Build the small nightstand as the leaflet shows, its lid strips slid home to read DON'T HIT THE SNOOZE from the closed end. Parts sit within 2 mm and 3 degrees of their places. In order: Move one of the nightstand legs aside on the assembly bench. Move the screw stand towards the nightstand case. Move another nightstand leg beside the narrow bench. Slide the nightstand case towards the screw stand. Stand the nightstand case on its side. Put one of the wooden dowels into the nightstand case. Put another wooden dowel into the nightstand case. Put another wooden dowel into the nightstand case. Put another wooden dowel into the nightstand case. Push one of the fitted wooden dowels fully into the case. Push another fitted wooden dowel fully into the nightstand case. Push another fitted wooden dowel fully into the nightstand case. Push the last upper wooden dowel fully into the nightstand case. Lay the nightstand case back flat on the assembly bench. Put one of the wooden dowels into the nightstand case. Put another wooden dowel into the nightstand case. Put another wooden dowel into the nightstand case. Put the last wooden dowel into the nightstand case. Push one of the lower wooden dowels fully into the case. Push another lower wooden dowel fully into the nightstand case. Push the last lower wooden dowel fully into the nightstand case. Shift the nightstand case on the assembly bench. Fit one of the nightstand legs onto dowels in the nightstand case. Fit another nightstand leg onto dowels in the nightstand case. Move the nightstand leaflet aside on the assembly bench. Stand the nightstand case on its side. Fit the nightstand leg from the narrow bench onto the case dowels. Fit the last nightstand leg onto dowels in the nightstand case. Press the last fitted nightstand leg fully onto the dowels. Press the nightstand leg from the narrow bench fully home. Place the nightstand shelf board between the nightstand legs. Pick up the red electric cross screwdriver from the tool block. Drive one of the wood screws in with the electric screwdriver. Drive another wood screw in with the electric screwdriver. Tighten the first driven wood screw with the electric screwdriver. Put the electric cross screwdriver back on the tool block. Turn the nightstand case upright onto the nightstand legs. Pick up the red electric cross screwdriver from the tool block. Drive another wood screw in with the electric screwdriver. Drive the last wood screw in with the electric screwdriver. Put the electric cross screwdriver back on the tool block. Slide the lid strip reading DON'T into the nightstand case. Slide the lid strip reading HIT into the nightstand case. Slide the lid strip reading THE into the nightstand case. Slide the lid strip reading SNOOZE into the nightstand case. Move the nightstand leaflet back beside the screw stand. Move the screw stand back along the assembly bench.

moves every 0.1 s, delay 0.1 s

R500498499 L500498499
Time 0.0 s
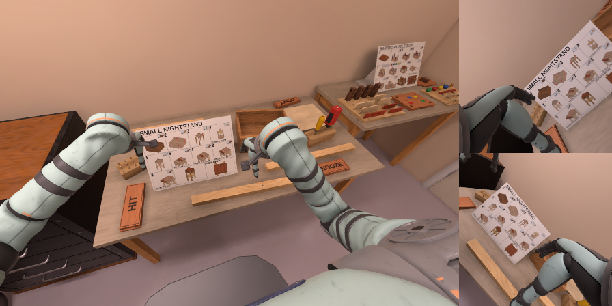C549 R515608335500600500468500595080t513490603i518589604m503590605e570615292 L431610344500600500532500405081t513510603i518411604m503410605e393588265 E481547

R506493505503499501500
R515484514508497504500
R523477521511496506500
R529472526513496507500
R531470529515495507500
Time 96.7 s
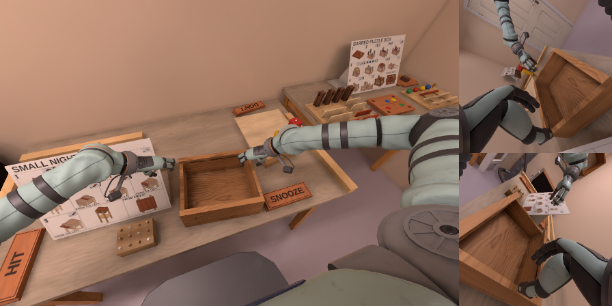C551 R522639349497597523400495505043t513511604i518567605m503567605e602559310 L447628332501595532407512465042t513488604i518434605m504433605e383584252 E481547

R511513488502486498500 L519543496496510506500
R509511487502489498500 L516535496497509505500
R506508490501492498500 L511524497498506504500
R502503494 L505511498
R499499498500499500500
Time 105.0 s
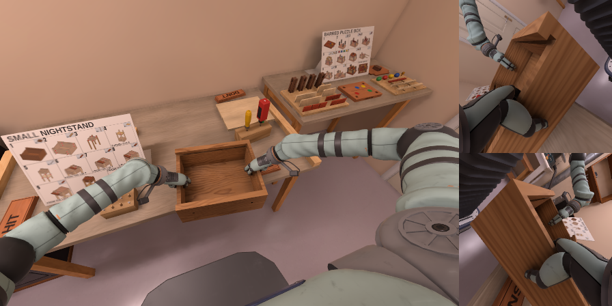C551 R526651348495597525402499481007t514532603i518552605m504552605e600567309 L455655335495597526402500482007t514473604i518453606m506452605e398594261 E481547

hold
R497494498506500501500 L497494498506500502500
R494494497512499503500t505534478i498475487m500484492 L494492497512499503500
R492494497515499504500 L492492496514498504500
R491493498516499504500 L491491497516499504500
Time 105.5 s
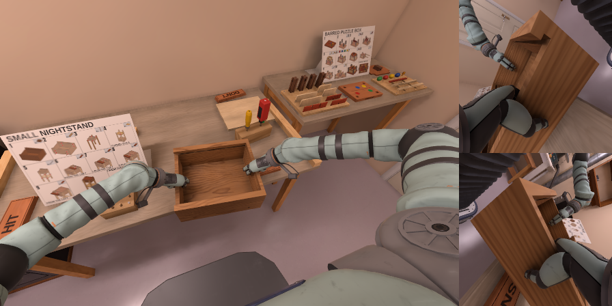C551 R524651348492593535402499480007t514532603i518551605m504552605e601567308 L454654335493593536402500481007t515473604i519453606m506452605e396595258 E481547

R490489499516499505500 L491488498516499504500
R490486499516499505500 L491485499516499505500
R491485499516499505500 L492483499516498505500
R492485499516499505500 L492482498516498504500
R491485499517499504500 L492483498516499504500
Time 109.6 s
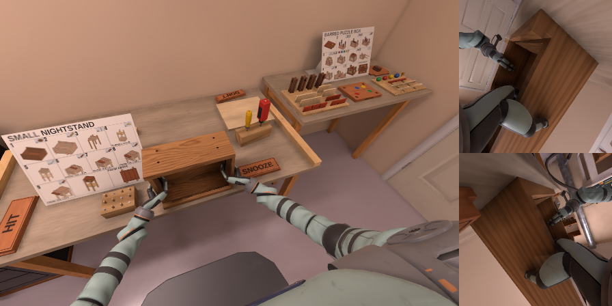C551 R500650359468472590406498466007t513531603i518551604m503551605e572621276 L431650340469472591406498467007t516473604i519453606m503452606e421624228 E481547

hold
hold
R500495499 L500496499
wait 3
Rt503534480i498477488m501485493 Lt503462477i496527484
R500499498t501517493i499488496m500493497 L500498498t500480492i498514494m500506497
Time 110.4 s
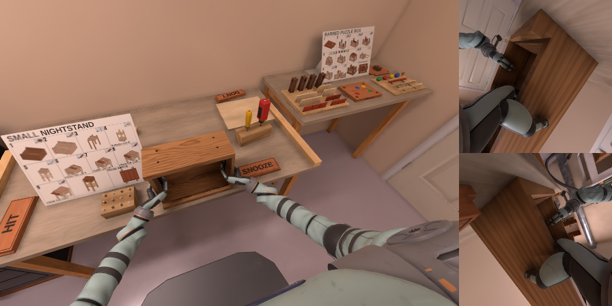C551 R500650359468472590406498466007t514531603i518551604m503552605e572621275 L431650340469472591406498467007t516473604i519453606m504452605e420624227 E481547

Rt500499500i500500501m499500500 Lt500501500i500500501m500500501
Ri500501500m500501500 L500498498500500500500i500499500m500499500
Rt500499500i500502500m500502500 Lt500501500i500499500m500498500
Rt500499499i500502499 Lt500501499i500499499m500498499
Rt500498500i500503500m500503500 Lt500502499i500497499m500497499
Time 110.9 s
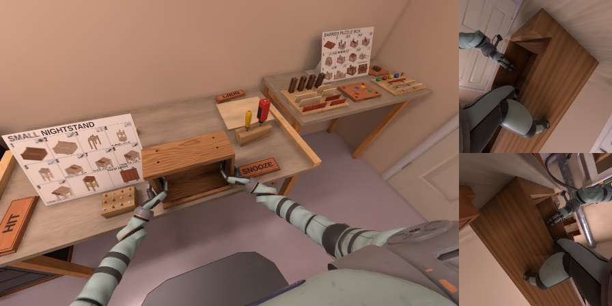C551 R500650360468472590406498466012t514528604i519553605m503554606e571621277 L431650340469472591405498467013t516475604i519450607m503450606e420624228 E481547

Rt499489500i500509500m500508500 Lt498507500i500489499m500492500
Rt499484501i500515501m500513500 Lt498511501i499485499m500487500
Ri499511501m500510500 Lt498512501i499486499m500487500
Rt500493500i499505500 Lt498507500
Ri499500500 Li499497500
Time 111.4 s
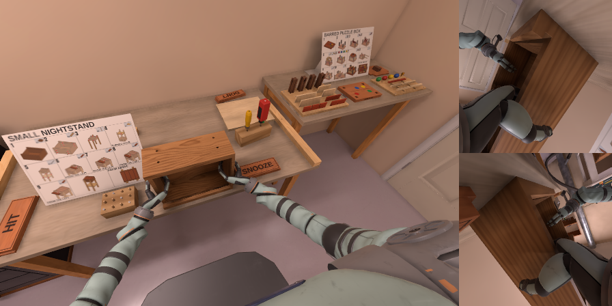C551 R500650360468472590406498466040t513513605i518567606m503566606e571621277 L431650340469472591406498467039t514487605i519435605m503436605e420624228 E481547

Rt500499500
Lm500499500
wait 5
R502499496 L501500497
R504502491 L504502492501499500500
R505504485 L506504486
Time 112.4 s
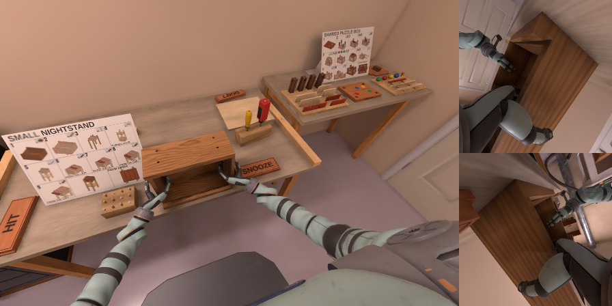C551 R500651358468472590406498466042t513512605i517567606m503567606e572621276 L431650339469472591406498467042t513488604i518433605m503433605e420624228 E481547

R507505481 L507505481
R509506475 L509506475
R511508469 L510508469
R511507469 L510508469
R509506474 L509506474
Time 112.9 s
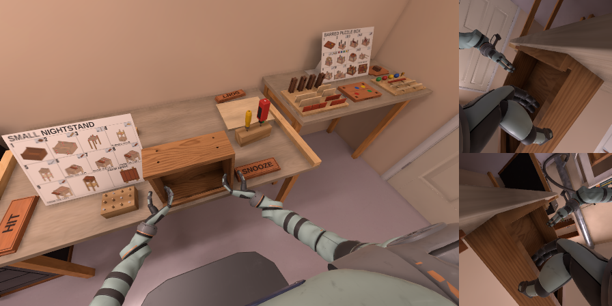C551 R505655346468472591406498466042t513512605i517567606m503567606e576623267 L436655327468471590406499466042t513488604i518433605m503433605e424626218 E481547

R505504484 L506503484
R502501494 L502501494
R500499499
hold
hold
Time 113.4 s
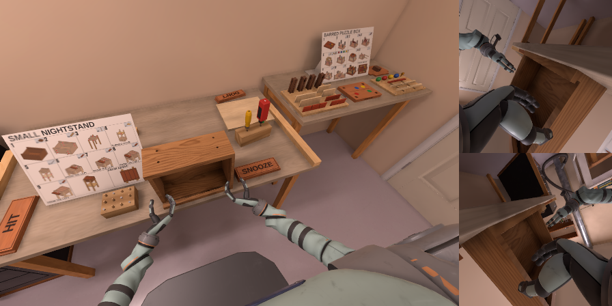C551 R507657340468472590406498466042t513512605i517567606m503567606e578623261 L438656321468471590406499466042t513488604i518433605m503433605e425626212 E481547

hold
L507483496
L515468493
L520459490
L523453489
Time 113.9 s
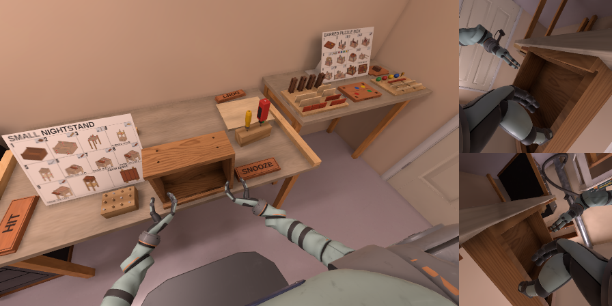C551 R507657340468472590406498466042t513512605i517567606m503567606e578623261 L443645319468472590406498466042t513488604i518433605m503433605e426626204 E481547

L524451489
L524452489
L524452489
L523451489
L523452490
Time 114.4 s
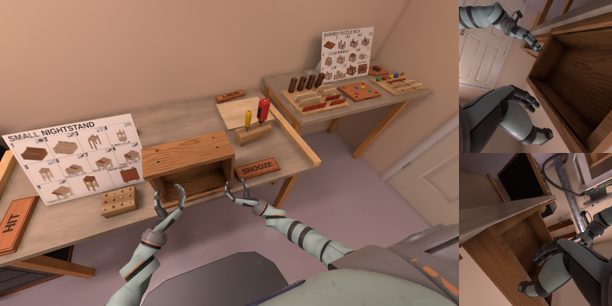C551 R507657340468472590406498466042t513512605i517567606m503567606e578623262 L455622314468472590406498466042t513488604i518433605m503433605e429625196 E481547

L522454490
L519460491
L514469493
L507483496
L502494499
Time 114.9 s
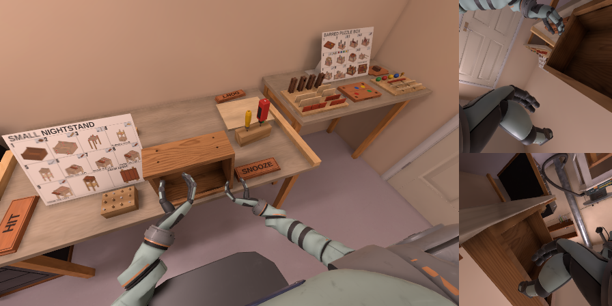C551 R507657340468472590406498466042t513512605i517567606m503567606e578623262 L465601309468472590406498466042t513488604i518433605m503433605e432625195 E481547

L500498500
hold
hold
Lt500502501i500497501m500504498
Lt500509501i498489501m500518490
Lt500516500i496483499m501528474
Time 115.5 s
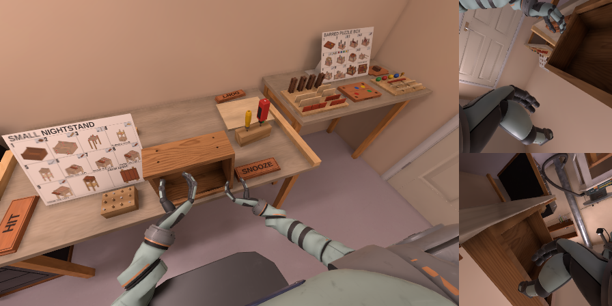C551 R507657340468472590406498466042t513512605i517567606m503567606e578623262 L465601309468471590406499466044t513491605i517429606m503440602e432626195 E481547

Lt500518498i496483497m502524467
Lt500514498i497488498m501512472
Lm501501485
Lm500500492
Lm500500496
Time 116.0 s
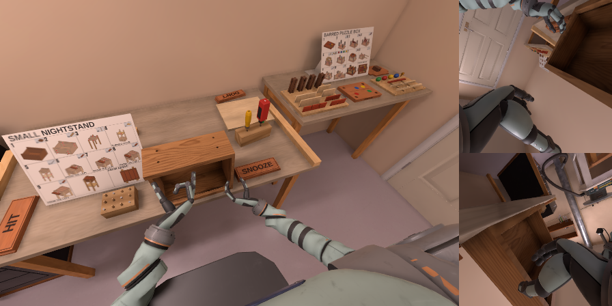C551 R507657340468472590406498466042t513512605i517567606m503567606e578623262 L465601309468471590406499466061t513510603i513411604m505463566e432626195 E481547

hold
E502500
E518501
E547503
E581504
E609506
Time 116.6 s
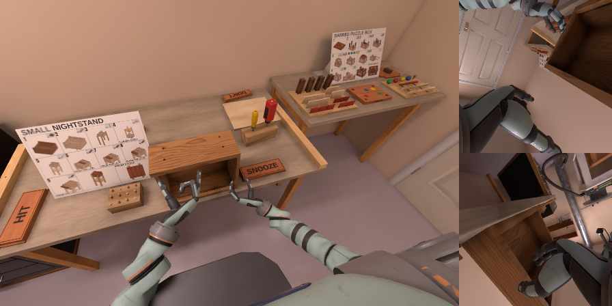C551 R519656339478472593403498477042t513512605i517567606m503567606e581623252 L474601313479471593403499477061t513511603i513411604m505463563e429625203 E488548

E623506
E621506
E601505
E568504
hold
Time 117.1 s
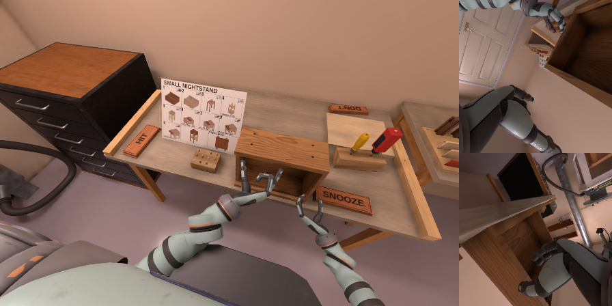C553 R574656311531472591405498532042t513512605i517567606m503567606e580623205 L522601313532471590405499533061t513511603i513411604m505463563e425625244 E520549

hold
hold
hold
hold
hold
L497492515495499502500t500499500i500504501
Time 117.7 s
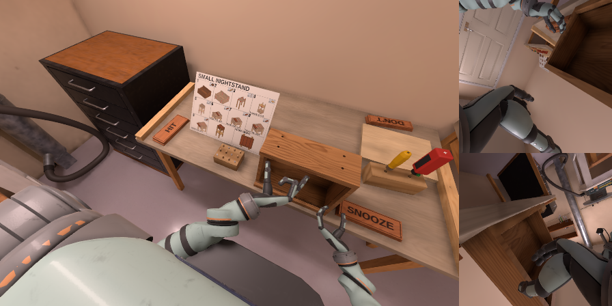C553 R583656301542472586410498544042t513512605i517567606m503567606e577622195 L532600309543471586410499544061t513511603i513411604m505463563e427625253 E527550

L494486531489498504500t500494501i500511497e503502530
L492483541486496505500t500491499i500517490e507501536
L491484544484495506500t500488494i500514487
L491486543483494505500t500487488i500510491
L491489541483493505500t500489488i501510496
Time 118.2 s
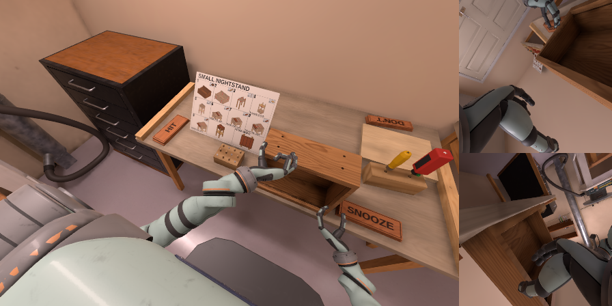C553 R583656301542472586410498544042t513512605i517567606m503567606e577622195 L529595326540492591408500540042t513501602i513429595m505463563e430625269 E527550

L490492538483493505500t500489492i501510499
L490495536483493504500t500490497i501510500
L490499534484492503500t501490499i501505500
L490501532484491503500i500501500
L490504529484491503500t500496498i501506497m500500498e521496515
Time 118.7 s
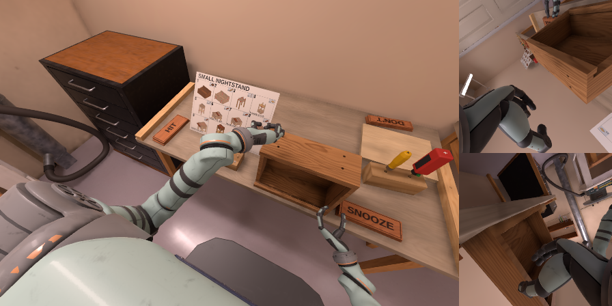C553 R583656301542472586410498544042t513512605i517567606m503567606e577622195 L524593347527524593404503527018t513483591i514443592m505463563e438622286 E527550

L491506526484491502500t500504500i500502500m500500499
L491509524484490501500t500499500
L490511523484490501500t501497500m500500501
L489513520485490500500
L489515518485489500500t500497499i500504498e506495510
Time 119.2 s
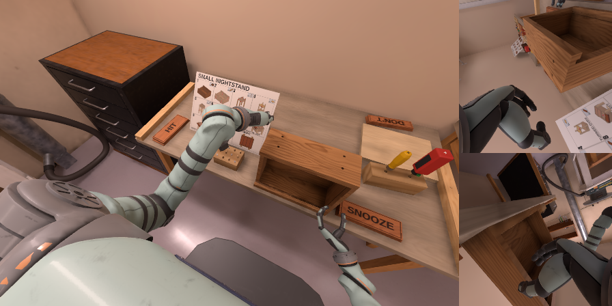C553 R583656301542472586410498544042t513512605i517567606m503567606e577622195 L519599362510553584401505509013t514480590i515445592m505463562e447620293 E527550

L489517516485489500500t501490496i502512494m500500498e499494512
L489520515485489499500t500499500i500499500m501500500e501496508
L488521512485489498500m500500501
L488523510485489497500
L488524508486489497500t500502501
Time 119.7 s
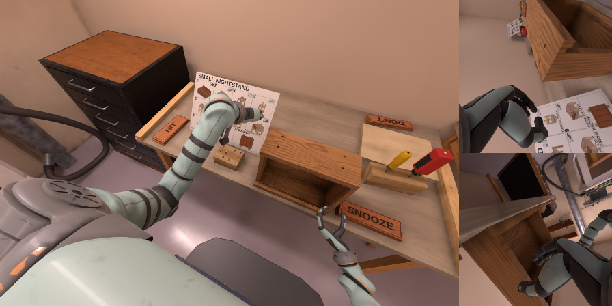C553 R583656301542472586410498544042t513512605i517567606m503567606e577622195 L512611371496575566401507486007t515474589i515447590m506464562e449617297 E527550

L488526506486490497500e498499501
L487528504486490497500e491499503
L486529503486489496500e493500500
L486531501486489495500
L487532499486489495500
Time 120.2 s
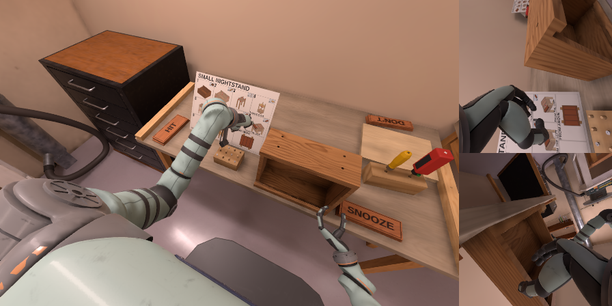C553 R583656301542472586410498544042t513512605i517567606m503567606e577622195 L505627374490590541407506465010t515476590i515445591m505464563e447618297 E527550

L486533497486489495500
L485535495486490495500
L485537493486490494500
L485537492486491494500e488503494
L486532492489492494500e486501496
